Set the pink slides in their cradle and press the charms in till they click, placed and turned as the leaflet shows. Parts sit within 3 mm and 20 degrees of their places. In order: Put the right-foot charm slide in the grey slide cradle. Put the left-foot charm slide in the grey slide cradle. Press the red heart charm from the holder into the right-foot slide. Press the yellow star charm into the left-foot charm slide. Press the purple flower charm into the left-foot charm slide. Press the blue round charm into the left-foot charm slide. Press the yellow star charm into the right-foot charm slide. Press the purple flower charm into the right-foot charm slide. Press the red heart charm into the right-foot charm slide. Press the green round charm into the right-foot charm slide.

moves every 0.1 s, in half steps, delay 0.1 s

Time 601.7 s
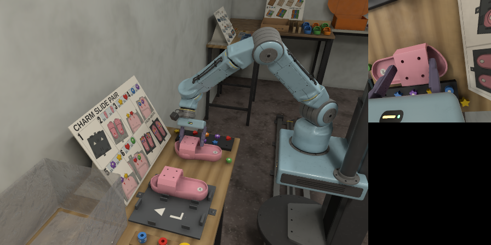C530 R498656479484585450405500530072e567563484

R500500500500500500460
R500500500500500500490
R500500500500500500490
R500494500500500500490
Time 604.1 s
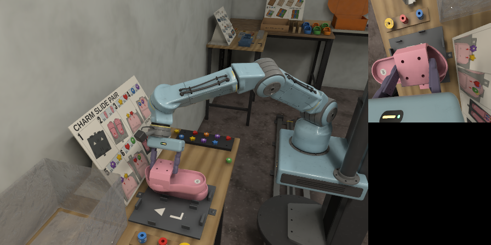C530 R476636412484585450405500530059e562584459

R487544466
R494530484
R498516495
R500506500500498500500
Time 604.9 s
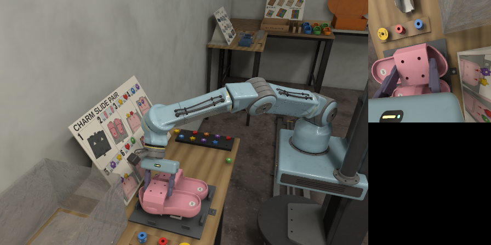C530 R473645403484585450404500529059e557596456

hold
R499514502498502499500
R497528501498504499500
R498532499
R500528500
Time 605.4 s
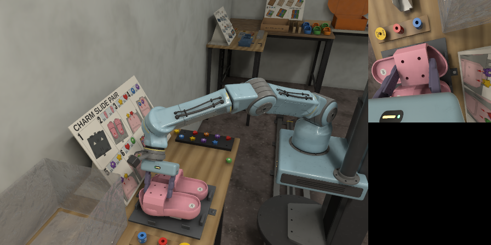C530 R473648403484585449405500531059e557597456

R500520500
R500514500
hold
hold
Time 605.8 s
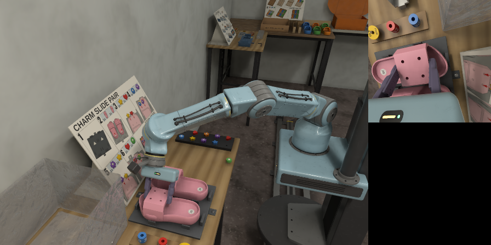C530 R473653403484585450405500531059e557598455

hold
R502500501500502500511
hold
R501498498500500500500
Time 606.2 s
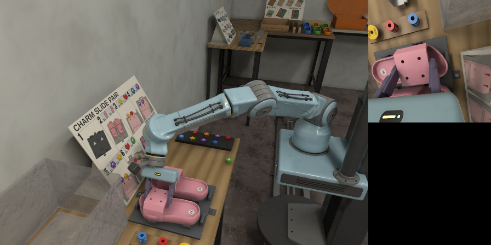C530 R473653403483585450405500532062e557598455

hold
R497494501
R497484503
R498470505
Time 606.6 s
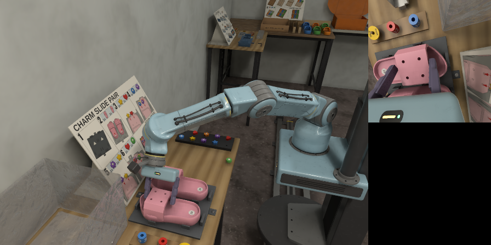C530 R472652403483585450405500531070e557598455

R501458507
R503464508
R502480505
hold
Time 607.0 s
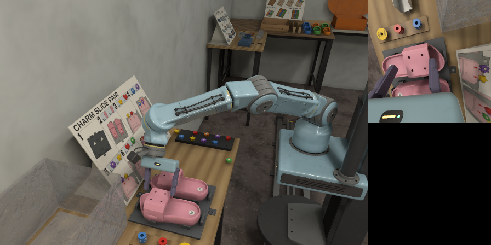C530 R473645404483585450405500531070e558595456

hold
hold
R506494516500502500460
R513488536500506500460
R523488558500512500460
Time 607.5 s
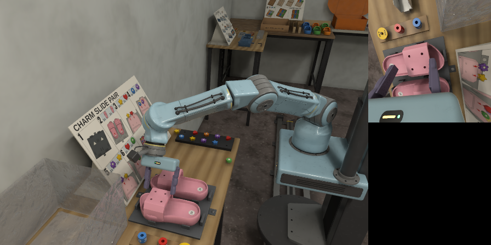C530 R473645406483585450405500532069e559593457

R528498576502516501466
R531500588502516501500
R533500593501518498500
R534498596501518498500e538444519
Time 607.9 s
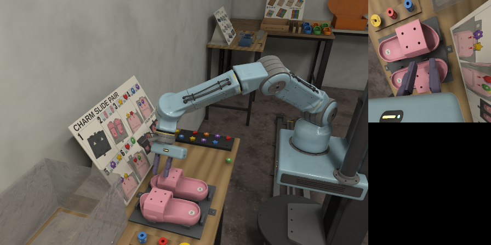C530 R478643419478585452408499540026e567578459

R536498597503520499500
R534500596502520501500
R535500599500518500500
R534500598501518498500
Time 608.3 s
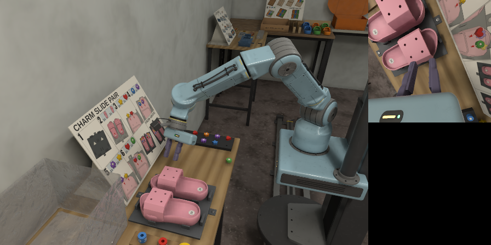C530 R486643443471585456416499554025e575566464

R534500598501520498500
R534500596501518498500
R535500599501518498500
R534500598503520499500
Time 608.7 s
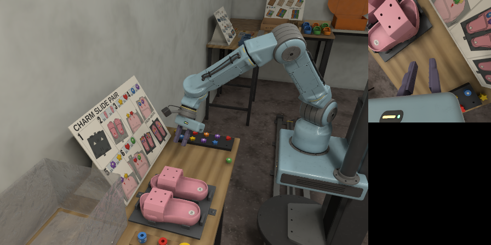C530 R493643462466585460423500564025e579557473

R534500598502520501500e518476530
R535500599500518500500e515480531
R536502597501518498500
R534510596501520498500
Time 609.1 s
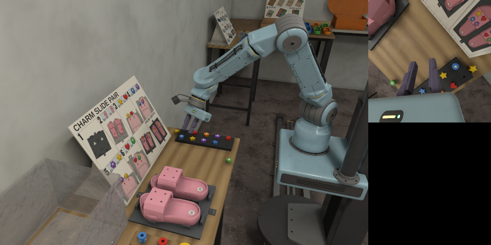C530 R501643486460585466435500576025e583552480

R533522593500520500500
R531536588500518500500
R528542576501516498500
R519540556501512498500
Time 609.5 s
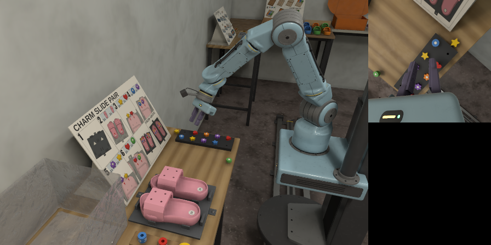C530 R507646504456585471445500583025e582550488

R513532536500508500500
R506520516
R502510505502502501500
R500504500
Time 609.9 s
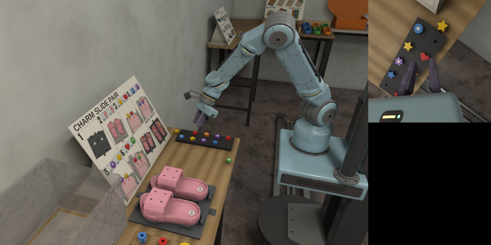C530 R511655515455586475452501588025e578553492

hold
hold
hold
R497518497500504500500e485512489
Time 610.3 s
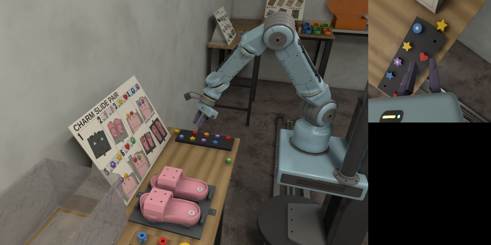C530 R511655515454586475452500588025e578553491

R495536491500506500500
R491540490
R490530493500502500500
R492518492
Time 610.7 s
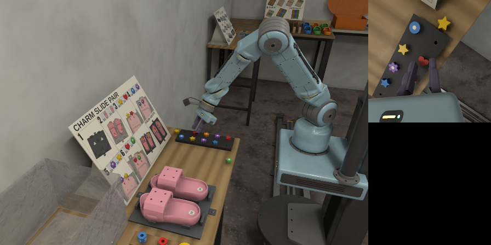C530 R510662513454586477455500589025e573556489

R499506493
hold
hold
hold
R500500500500500500475
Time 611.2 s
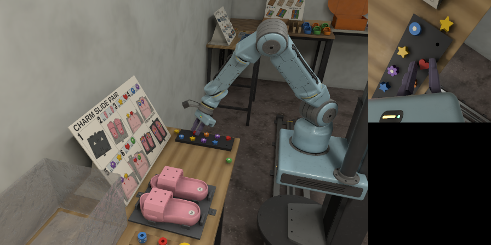C530 R509663512454586477455500589025e572558488

hold
hold
hold
hold
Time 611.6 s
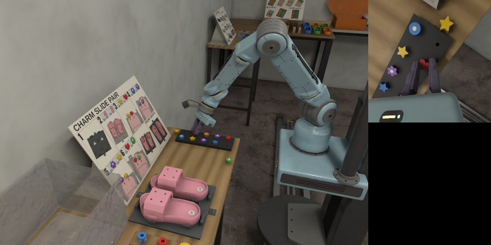C530 R509663512454586477455500589019e572558488

hold
R500494500
R500482500
R499472493
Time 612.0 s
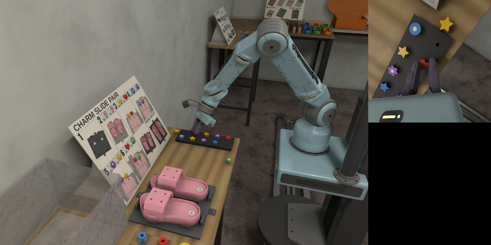C530 R509663512454586477455500589018e572557488

R494466478
R486460457
R478452436
R474448419e539484460
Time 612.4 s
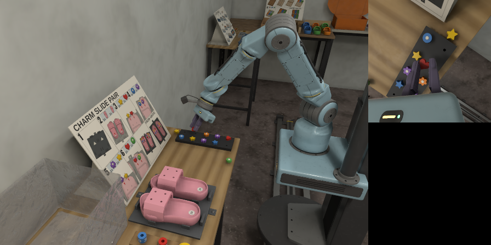C530 R507654506454586477455500589018e578553487

R473450412e535490454
R472456409e528496456
R469462406e522504455
R468474403e512512453
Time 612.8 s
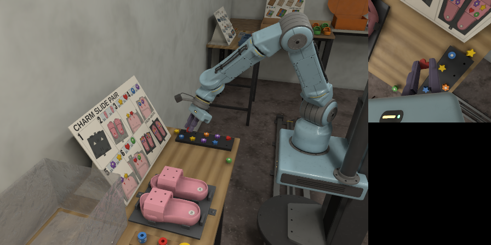C530 R502644486454586477455500589018e586551478

R468484399e505520448
R470492399
R470498399500498500500
R467500400
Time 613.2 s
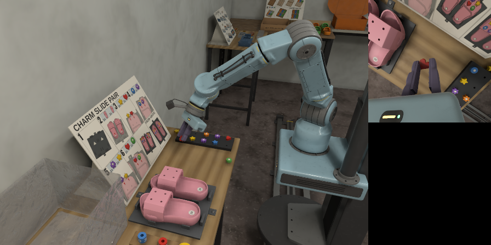C530 R495640464454586477455499589018e588555467

R467500400
R468500399
R468502399
R468502399
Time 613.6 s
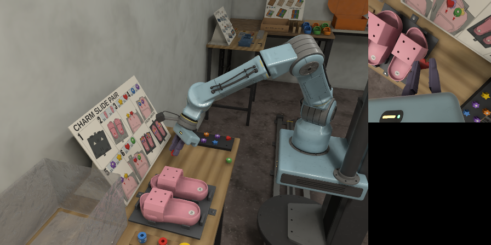C530 R488640442454586477454499589018e586563455

R468500399
R470500404
R470502408
R477504424498500499500
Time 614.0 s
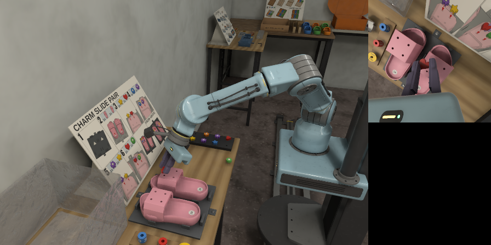C530 R481640421454586477455499589018e583574445

R483508449
R490506474
R496506489
R501504498
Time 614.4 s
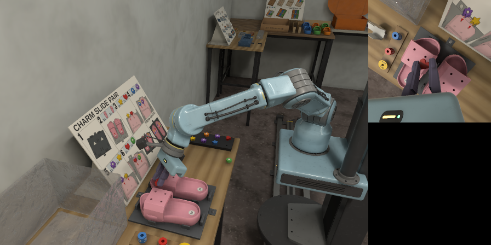C530 R478642411454586477455500589018e579583441

hold
hold
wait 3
R491506496500502500500
R483514495
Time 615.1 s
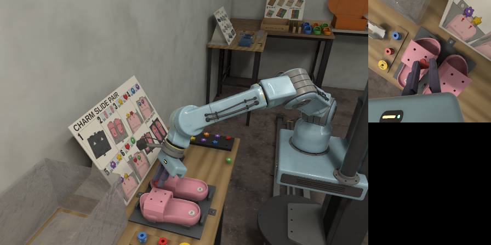C530 R478642410454586476455500589018e579583441

R485518495500502500500
R493514497
R496510498
R498512499
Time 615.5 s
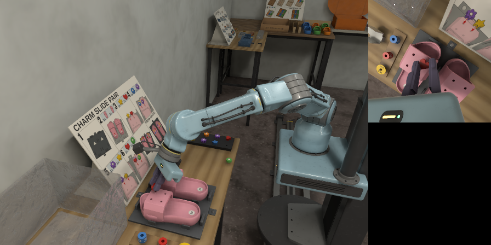C530 R476645409454586477456500590018e577587440

R500514500
R502516501
R502518501
R500522500
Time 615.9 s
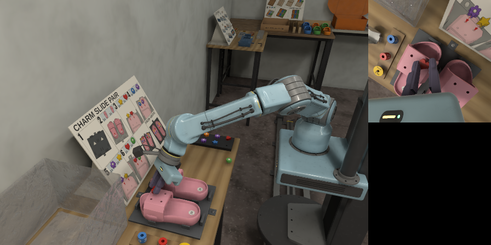C530 R475648409453585477456500590018e577588440

R500526500
hold
R503512499
R503502497
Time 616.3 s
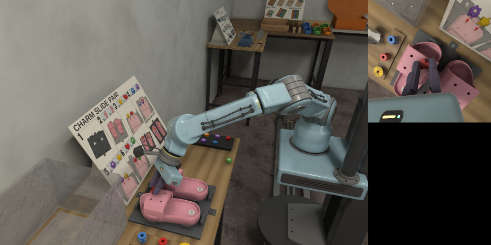C530 R475648409452585476456501590018e577588440

R503500497
hold
hold
R500500500500500500510
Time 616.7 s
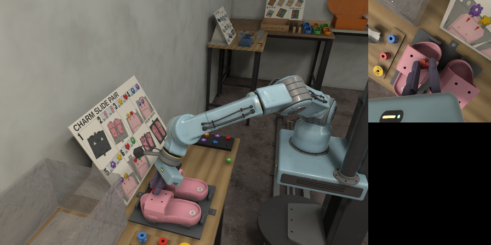C530 R476648409453585477456500590018e577588439

R500500500500500500505
hold
hold
R499498502
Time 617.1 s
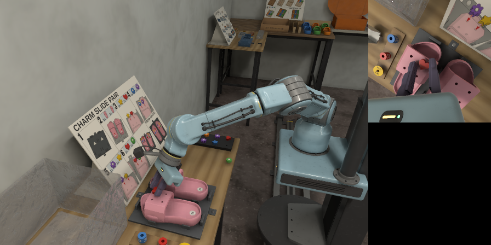C530 R476648409453585477456500590026e577588439

R497488501
R499478506
R506478520500498500500
R514482539500496500500
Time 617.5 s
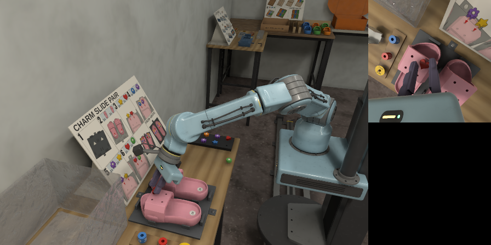C530 R476646409453585477456500590024e577587440

R522488564500494500500
R530496585500490500500
R534498596500488500500e516438544
R535500600500488500500
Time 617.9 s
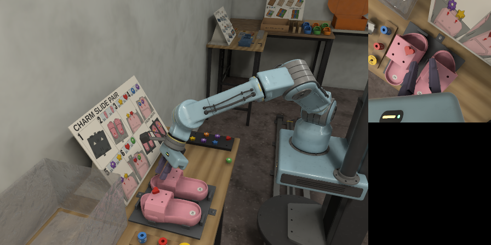C530 R480643423454585475451500587024e580576446

R535500600500488500500
R536500603500490500500
R536498601500490500500
R536498601500488500500
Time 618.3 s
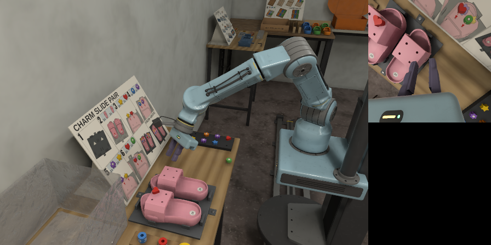C530 R487643445456585471444500583024e582563458

R535500600500488500500
R535500600500488500500
R535500599500488500500e500476555
R535502600500488500500e500482550
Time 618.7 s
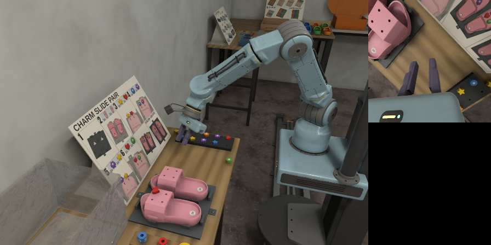C530 R495643467459585467437500577024e583555473

R533512600500488500500
R532522597500490500500
R529534587500490500500
R527544577500490500500
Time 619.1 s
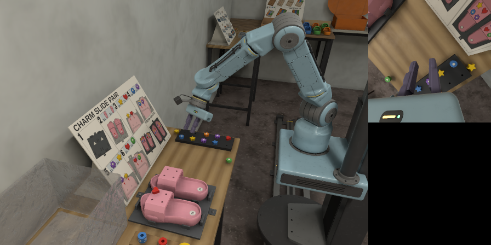C530 R503646489462585463430500572024e581552484

R520542555
R512530532500496500500
R505518513
R500510504
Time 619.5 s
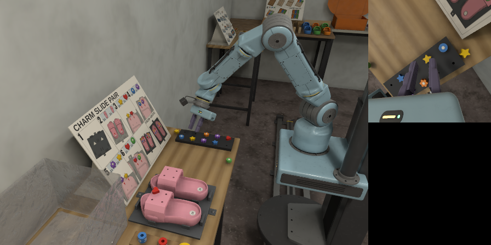C530 R507654501464585461426500568024e576554491

R500504500
hold
R500500500
hold
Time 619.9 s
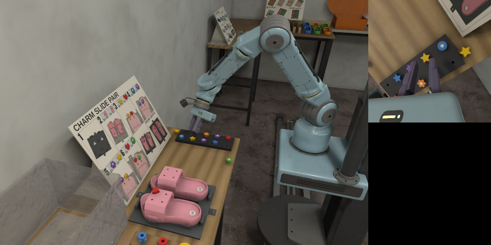C530 R507655502464585461426500567024e575555491

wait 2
R495518496500498500505
R491534490
R488538488
R491528490e479520489
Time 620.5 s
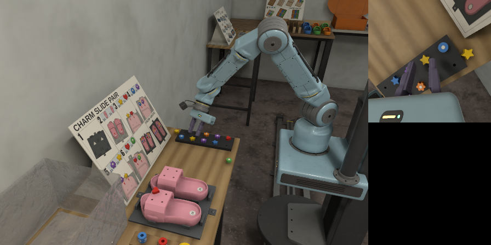C530 R506659501464585461426500567029e572557491

R497518492
R501506494
hold
R501500498
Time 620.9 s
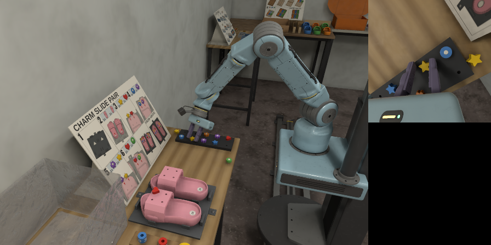C530 R505663499464585461426500567029e569560489

hold
hold
R500500500498500499471
hold
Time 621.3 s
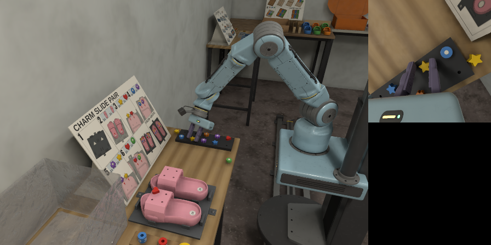C530 R505663499464585461426500567029e569560489

hold
hold
hold
hold
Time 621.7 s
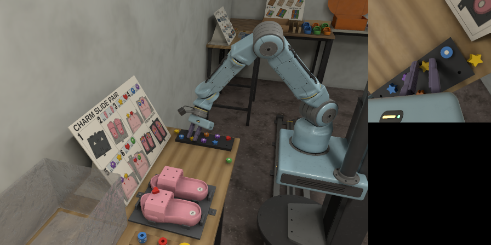C530 R505663499465585460426500567021e569560489

R500498500
R500488500
R501476498
R497468488
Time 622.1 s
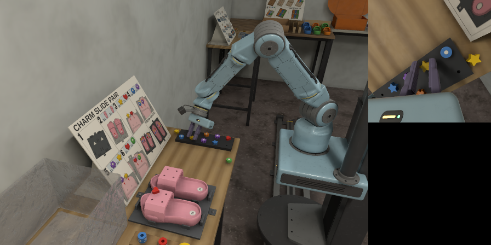C530 R505661499465585460426500567021e570559489

R491464472
R483460449
R476452430
R474450419
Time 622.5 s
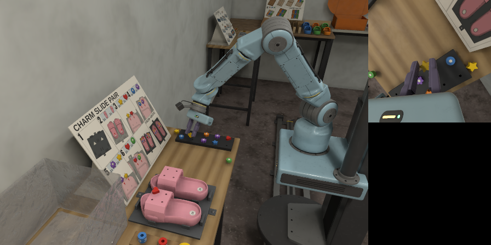C530 R503654493465585460426500567021e575556487

R472452414e526494457
R472458409
R470468408
R470480408
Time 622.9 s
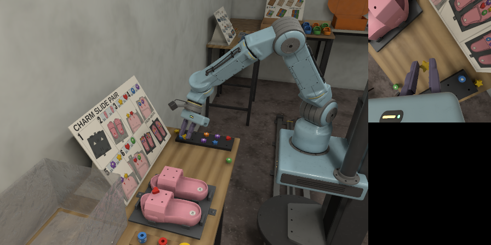C530 R497643471464585460426500567021e580554478

R468488403500500500500
R468494403
R468498403
R468502403
